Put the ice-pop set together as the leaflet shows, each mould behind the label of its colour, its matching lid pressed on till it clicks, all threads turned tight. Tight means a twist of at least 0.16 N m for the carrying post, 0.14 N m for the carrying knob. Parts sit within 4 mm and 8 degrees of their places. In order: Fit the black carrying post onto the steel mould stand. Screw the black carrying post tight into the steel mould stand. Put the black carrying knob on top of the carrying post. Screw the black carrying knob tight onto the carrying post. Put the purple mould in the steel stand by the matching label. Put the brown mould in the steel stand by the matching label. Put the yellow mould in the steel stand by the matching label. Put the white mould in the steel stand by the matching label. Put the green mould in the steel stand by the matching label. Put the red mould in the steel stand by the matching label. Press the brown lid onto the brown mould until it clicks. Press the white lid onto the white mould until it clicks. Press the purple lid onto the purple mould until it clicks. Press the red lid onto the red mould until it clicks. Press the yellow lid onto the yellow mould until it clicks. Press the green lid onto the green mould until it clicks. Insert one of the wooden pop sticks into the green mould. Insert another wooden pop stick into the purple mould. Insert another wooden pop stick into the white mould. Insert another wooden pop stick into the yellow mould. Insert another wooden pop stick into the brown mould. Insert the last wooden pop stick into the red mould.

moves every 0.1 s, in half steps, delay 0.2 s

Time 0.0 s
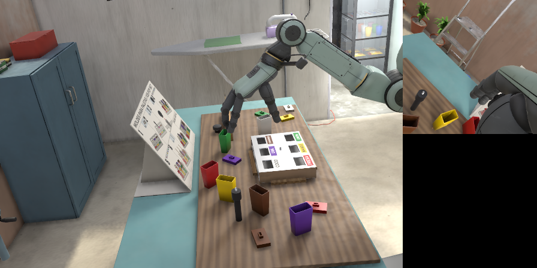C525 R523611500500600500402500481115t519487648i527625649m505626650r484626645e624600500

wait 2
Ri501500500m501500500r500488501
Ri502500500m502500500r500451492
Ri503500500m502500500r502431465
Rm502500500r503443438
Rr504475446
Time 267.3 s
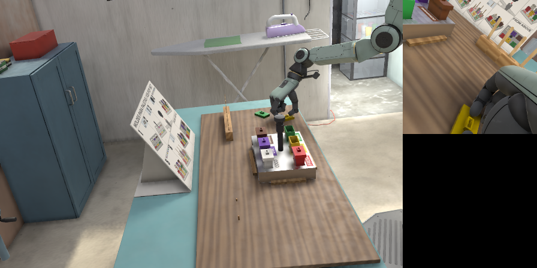C525 R569671631503599490405500468014t522532628i523577630m508552589r487548579e656588598

Rt500499501i500496501
Ri500496501
Rt500498500i501495500
Rt500501500i500500499
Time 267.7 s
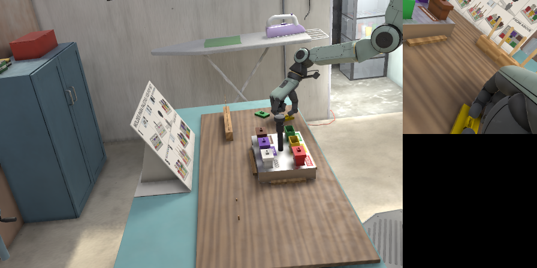C525 R569671631503599490405500468008t522535628i524572630m508552589r487548579e656588598

R502502499t500504499i500499499m500500499r500500499
R501486494500502500500t500506498i500497498m500500496r500500497
R500470487500508500500i501495498r500500496
R499466470500518500500t500502500i500497499m500500496
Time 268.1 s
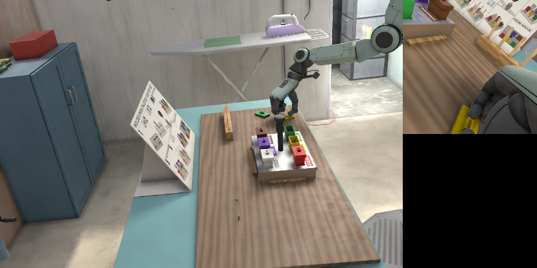C525 R569671631503599490405500468008t522535628i524571630m508552589r487548579e657588598

R497470454500530500500m500500496r500500497
R495474445500536500500t500502499i501496498m500500496r500500497
R494474441500536500500t500503498i501495498m500500496r500500497
R494476441500536500500t500504498m500500496r500501497
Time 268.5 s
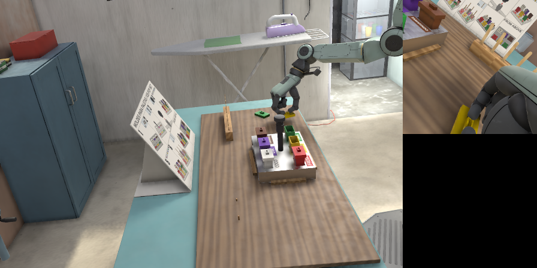C525 R569664625502599490402500481005t522537629i524570630m508552583r487548575e664591591

R496476442500538500500i501494497m500500496r500501497
R497478444500538500500m500501497r500501497
R497478444500536500500t500505498i501493497m500501498r500501497
R495480445498534501500m500501499
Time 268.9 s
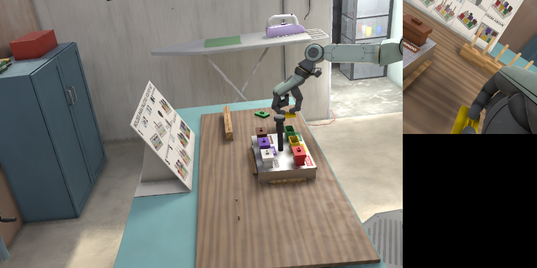C525 R567659612500600490400500509005t522538628i524570631m508552578r487549571e674592582

R494480447498534501500
R495480448500534500500r500502499
R496482447500532500500
R495482445497534500500
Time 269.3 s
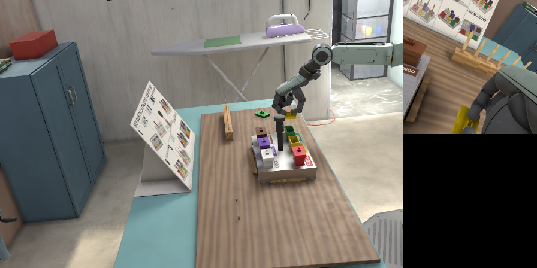C525 R566654600497600491407500536005t522538628i524569631m508554576r487550568e681592579

R494482444497536500500
R493480442500538500500
R494482441500538500500
R494486441499536498500
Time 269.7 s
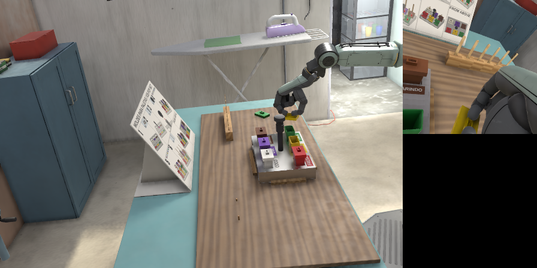C525 R565650588494599492419500559005t522538628i524569631m508554576r487552567e682592580

R496488442499536498500
R494488441499538498500
R493490442499538498500
R493492442499536498500
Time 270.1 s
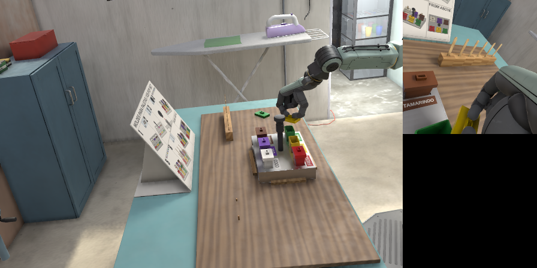C525 R564646575491599494439499579005t522538628i524569631m508554576r487552567e674592578

R494494441498536497500
R496494442499536496500
R494494441499538496500
R494496441498538497500
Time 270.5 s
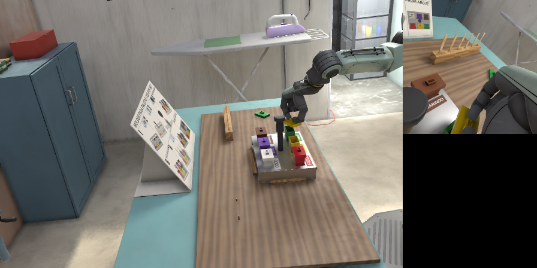C525 R563644563489599496464499593005t522538628i524569631m508554576r487552567e662591572

R494496444499536498500
R494500454499528498500
R497508470498520497500
R499510483499512498500
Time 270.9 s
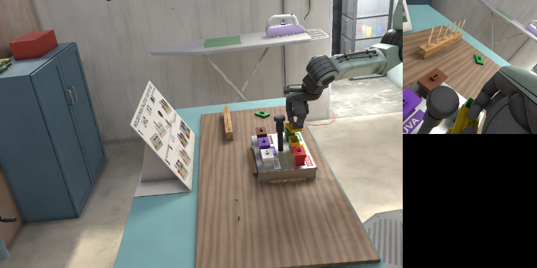C525 R562643550489599500492499600005t522538628i524569631m508554576r487552567e649587563

R501504494499504498500
Rt500504499
Rt501502500i501495498
Rm500500502r500499502
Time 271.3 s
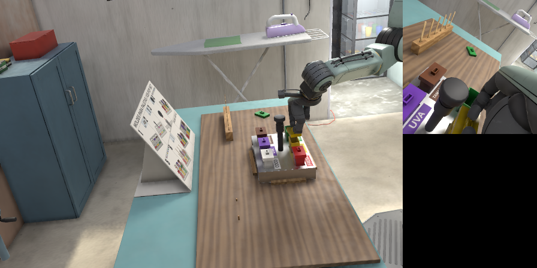C525 R561644545490599500502500600005t522538628i524569631m508554576r487552567e644584559

R500504500500504500500i501496498m500499503r500498503
R501510502504510502500m500499503r500498503
R501516504506510501500t500503499m500500502r500499502
R501522502503506500500
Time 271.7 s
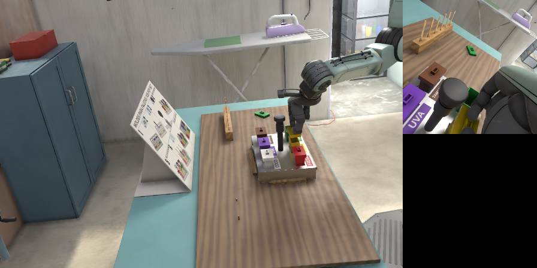C525 R561644546490599500503500600006t523537629i524569631m508553578r487551569e644584559

R500524500
R500520500
R500516500
R500512500
